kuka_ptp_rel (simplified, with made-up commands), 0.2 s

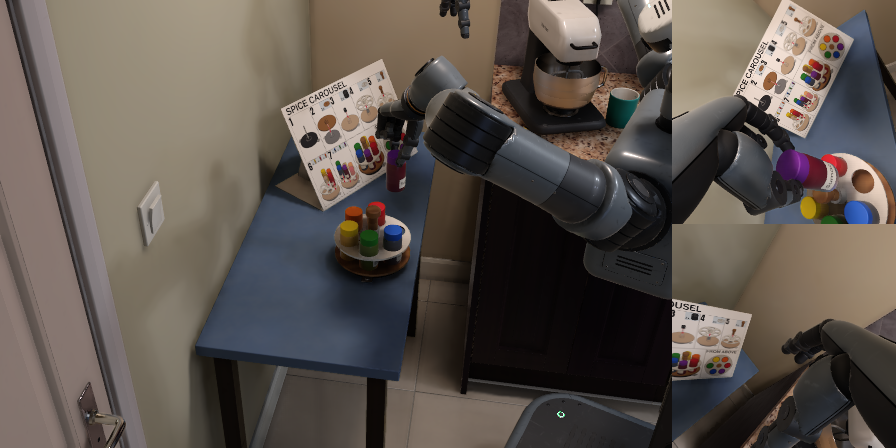R joints 114 74 -75 92 -99 112 -97, 532 -220 423, 0 0 -100, 64 -77 0, 96, tips 17 -13 122, 29 106 123, 6 107 125, -18 107 121. L joints 125 69 -111 131 74 -46 55, 527 44 248, 13 17 -98, -79 61 0, 16, tips 16 -24 123, 25 -68 125, 6 -45 63, -14 -43 56. Torso joints 492. Camera -72 1255 1059, 42 -69 -59, -86 -51 -1

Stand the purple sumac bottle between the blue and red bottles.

R: PTP_REL {A1 0.18, A2 -0.14, A3 0.03, A4 -0.21, A5 0.00, A6 0.18, A7 -0.10}
L: PTP_REL {A1 -3.97, A2 -3.44, A3 -1.75, A4 0.14, A5 -8.66, A6 -1.27, A7 9.49}
L: GRIP(0.5)
SET_torso({t1 -1.5})
